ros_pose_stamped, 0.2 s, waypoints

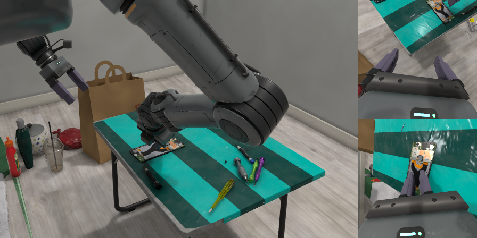R 380 -58 44, 47 39 -79, 10 -92 -39, 17. L 365 260 117, 27 -58 -76, -90 -43 0, 94. Base. Camera -360 -697 637, 70 53 -47, 60 -80 0
right_pose: {position: {x: 0.3799, y: -0.0580, z: 0.0444}, orientation: {x: -0.947, y: 0.003, z: -0.246, w: 0.205}}
right_gripper: {position: 0.0166}
left_pose: {position: {x: 0.3652, y: 0.2601, z: 0.1166}, orientation: {x: 0.793, y: -0.503, z: 0.289, w: 0.184}}
left_gripper: {position: 0.0940}
base: {forward: 0.0000, left: 0.0000, turn_left: 0.000}

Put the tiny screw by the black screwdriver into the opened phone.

right_pose: {position: {x: 0.3598, y: -0.0558, z: 0.0426}, orientation: {x: -0.961, y: 0.155, z: -0.157, w: 0.167}}
right_gripper: {position: 0.0196}
left_pose: {position: {x: 0.3656, y: 0.2599, z: 0.1170}, orientation: {x: 0.793, y: -0.503, z: 0.289, w: 0.184}}
